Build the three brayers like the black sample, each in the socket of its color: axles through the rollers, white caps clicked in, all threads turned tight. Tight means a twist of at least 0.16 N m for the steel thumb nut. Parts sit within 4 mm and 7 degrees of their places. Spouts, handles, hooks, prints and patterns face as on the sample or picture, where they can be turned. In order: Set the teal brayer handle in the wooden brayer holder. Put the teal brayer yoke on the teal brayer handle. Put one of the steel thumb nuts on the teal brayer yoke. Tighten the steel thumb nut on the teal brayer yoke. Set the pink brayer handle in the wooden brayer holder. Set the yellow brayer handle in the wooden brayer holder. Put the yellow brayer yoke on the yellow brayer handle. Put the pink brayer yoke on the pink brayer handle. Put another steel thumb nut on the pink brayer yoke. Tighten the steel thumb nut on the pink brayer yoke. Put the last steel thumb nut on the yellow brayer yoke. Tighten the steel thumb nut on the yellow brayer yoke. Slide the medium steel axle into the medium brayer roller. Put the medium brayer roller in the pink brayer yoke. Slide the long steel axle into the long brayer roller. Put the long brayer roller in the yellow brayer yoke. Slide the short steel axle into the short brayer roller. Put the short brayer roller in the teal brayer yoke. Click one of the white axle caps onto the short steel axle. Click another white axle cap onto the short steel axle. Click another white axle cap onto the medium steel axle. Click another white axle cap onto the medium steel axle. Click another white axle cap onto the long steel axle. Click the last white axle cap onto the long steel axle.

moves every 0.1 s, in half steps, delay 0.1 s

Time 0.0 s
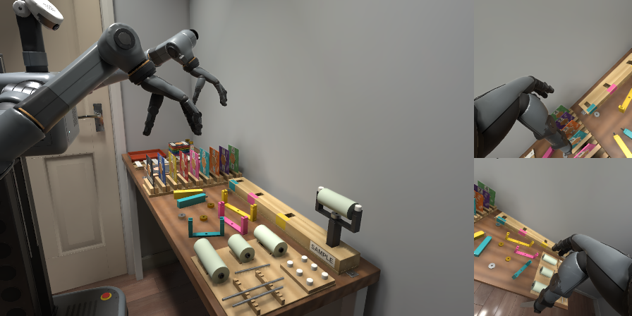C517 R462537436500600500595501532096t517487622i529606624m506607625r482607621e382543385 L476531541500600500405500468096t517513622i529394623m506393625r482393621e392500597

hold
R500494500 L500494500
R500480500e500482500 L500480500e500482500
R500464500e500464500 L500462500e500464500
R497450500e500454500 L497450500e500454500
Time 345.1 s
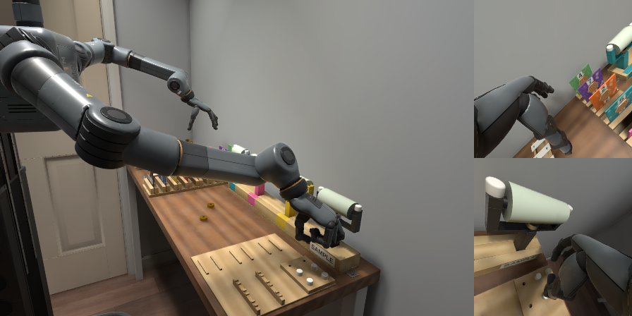C517 R550603406499600500590501456014t517525608i526567609m506544575r487541566e447531383 L463564589500600500405500468096t517513622i529394623m506393625r482393621e358485592

R498546499498504499500
R498522499498502499500
hold
hold
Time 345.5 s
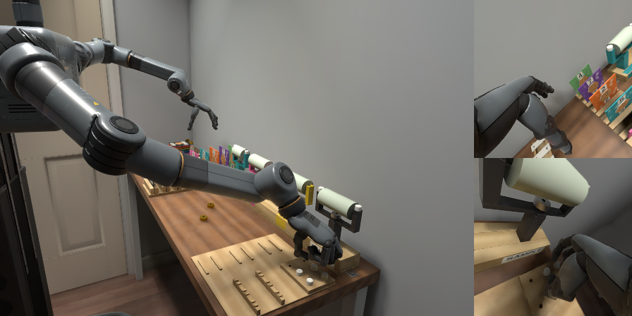C517 R550609406500600500589500454014t517525608i526567609m506544575r487541566e447534387 L463564589500600500405500468096t517513622i529394623m506393625r482393621e358485592

hold
R500506500
R500512500
R502518501
R502520501
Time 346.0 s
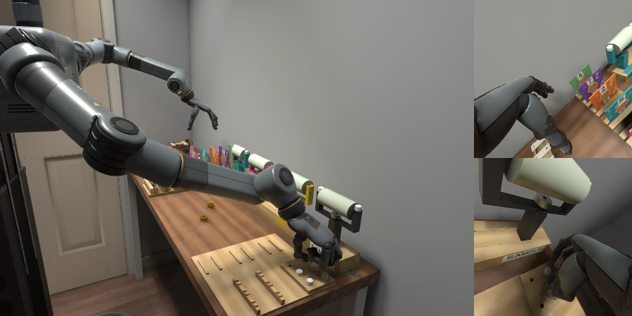C517 R550611406500600500589500454014t517525608i526567609m506544575r487541566e447535388 L463564589500600500405500469096t517513622i529394623m506393625r482393621e358485592

R500518503
R500512500
hold
hold
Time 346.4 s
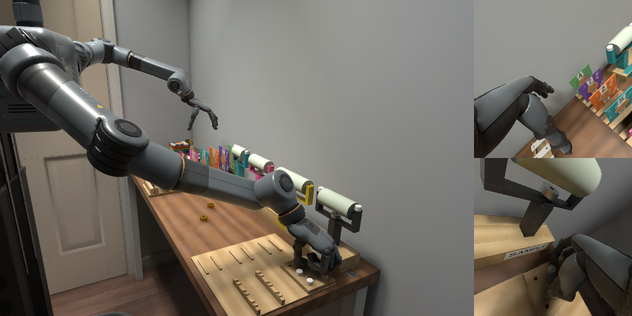C517 R550614406500600500589500454014t517525608i526567609m506544575r487541566e447536390 L463564589500600500405500469096t517513622i529394623m506393625r482393621e358485592

hold
Rt500505500i500495500
hold
Ri500495500
Ri500495500
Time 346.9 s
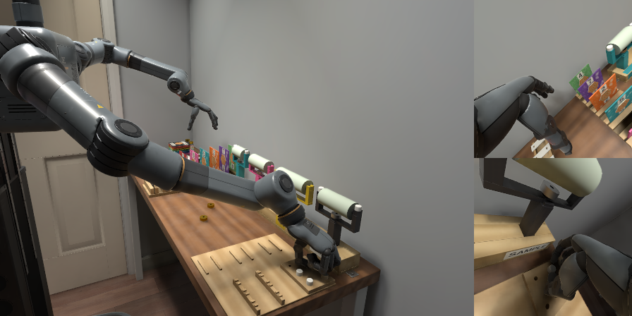C517 R550614406500600500589500454007t517530608i525562609m506544575r487541566e447536390 L463564589500600500405500469096t517513622i529394623m506393625r482393621e358485592

Rt500501500i500495500
Rt500501500i500495500
Rt500502500i500495500
Rt500499499i500499499
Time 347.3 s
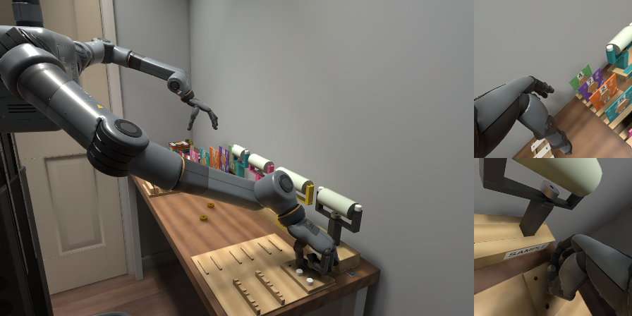C517 R550614406500600500589500454004t517531608i525557610m506544575r487541566e447536390 L463564589500600500405500469096t517513622i529394623m506393625r482393621e358485592

Rt500502498i500497498m500500499r500500499
Rt501505497i500495496m500500497r500500497
Rt501508497i500494496
Rm500500497r500500497
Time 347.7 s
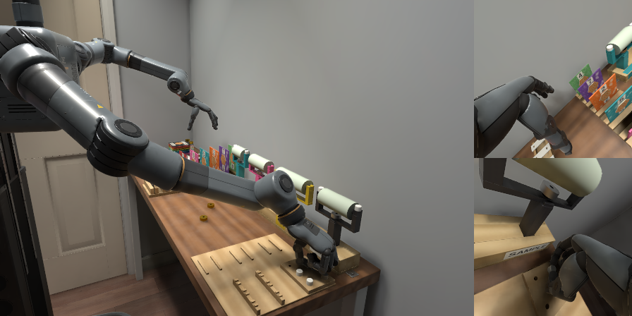C517 R550614406500600500589500454003t517531607i525557608m506544573r487541564e447536390 L463564589500600500405500469096t517513622i529394623m506393625r482393621e358485592

Rt501507498i499493497m500500497r500500497
Rm500500497
Rm500500497r500500497
Rm500500497r500500497
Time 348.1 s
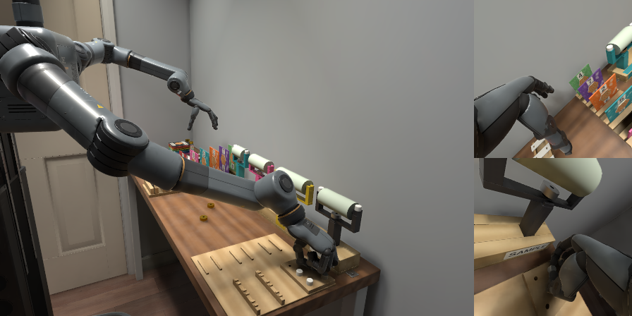C517 R550614406500600500589500454002t517532607i525556609m506544569r487541561e447536390 L463564589500600500405500469096t517513622i529394623m506393625r482393621e358485592

hold
R498496499m500500497r500501497
R500490500
R500472500m500500497
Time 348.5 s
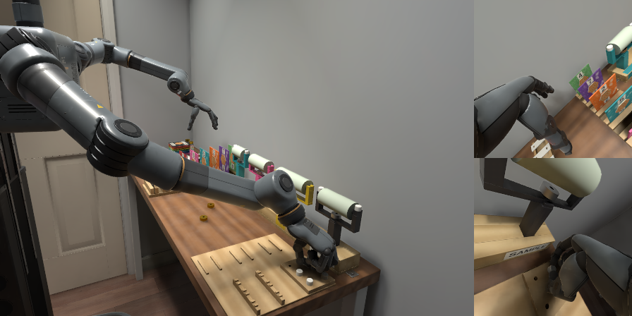C517 R550614406500600500589500455002t517532607i525556609m506544566r487541557e447535389 L463564589500600500405500469096t517513622i529394623m506393625r482393621e358485592

R500446500500496500500
R499422502500492500500m500501498r500501499
R497406508500488500500e498458452
R497394515500486500500e499452454
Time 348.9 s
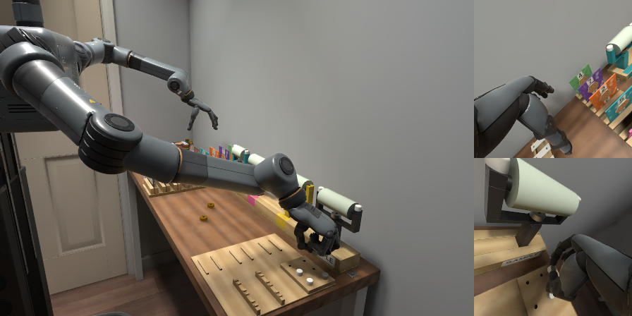C517 R550599407500600500591500459003t517532607i525556609m506545564r486542556e446530381 L463564589500600500405500469096t517513622i529394623m506393625r482393621e358485592

R495390521500486500500e501454461
R490394530500486503500e501458471
R489398539500486503500e504460481
R486402549500486500500
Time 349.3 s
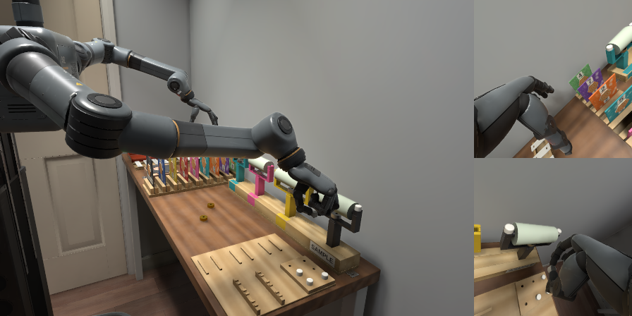C517 R548576413500600500595500469003t517532607i525556609m506545563r486543556e447520374 L463564589500600500405500469096t517513622i529394623m506393625r482393621e358485592

R482410561500486500500
R479418574502484501500
R476430581500486503500
R474444590499486502500
